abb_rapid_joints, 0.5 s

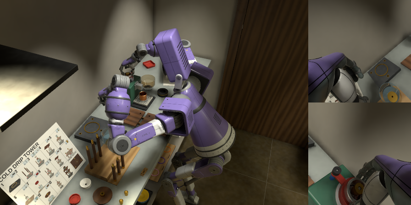R joints 137 63 -102 101 81 -57 28, 584 -265 225, 0 0 -100, 97 25 0, 52, tips 15 12 125, 24 79 125, 6 79 126, -10 43 56. L joints 108 60 -24 125 85 -115 44, 418 250 384, 0 0 -100, -99 15 0, 43, tips 15 -18 124, 24 -75 126, 6 -76 125, -10 -40 66. Torso joints 368. Base. Camera -230 1179 1313, 30 -71 -64, -92 -39 1
T_ROB_R: MoveAbsJ [137.0,62.7,-102.0,100.9,81.3,-57.5,28.0], vmax, fine, tool0;
T_ROB_R: g_MoveTo 52.1;
T_ROB_R: Set_thumb [14.7,11.7,124.7];
T_ROB_R: Set_index [23.8,79.1,125.4];
T_ROB_R: Set_middle [5.6,78.5,125.6];
T_ROB_R: Set_ring [-9.8,43.2,56.1];
T_ROB_L: MoveAbsJ [108.0,59.7,-24.5,124.9,84.9,-114.6,44.2], vmax, fine, tool0;
T_ROB_L: g_MoveTo 42.7;
T_ROB_L: Set_thumb [14.6,-17.7,124.0];
T_ROB_L: Set_index [23.6,-75.1,125.6];
T_ROB_L: Set_middle [6.1,-75.6,125.1];
T_ROB_L: Set_ring [-9.9,-40.2,66.2];
Set_torso [367.9];
Set_base [0.0,0.0,0.0];

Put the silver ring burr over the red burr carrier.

T_ROB_R: MoveAbsJ [137.0,62.8,-102.0,101.0,81.3,-57.5,28.0], vmax, fine, tool0;
T_ROB_R: g_MoveTo 62.2;
T_ROB_R: Set_thumb [15.2,6.7,124.7];
T_ROB_R: Set_index [23.9,84.5,125.5];
T_ROB_R: Set_middle [5.6,83.4,125.7];
T_ROB_R: Set_ring [-9.8,43.3,56.1];
T_ROB_L: g_MoveTo 42.1;
T_ROB_L: Set_thumb [14.7,-18.6,124.0];
T_ROB_L: Set_index [23.6,-74.5,125.6];
T_ROB_L: Set_ring [-9.9,-40.2,66.3];
Set_base [-0.2,0.0,0.0];
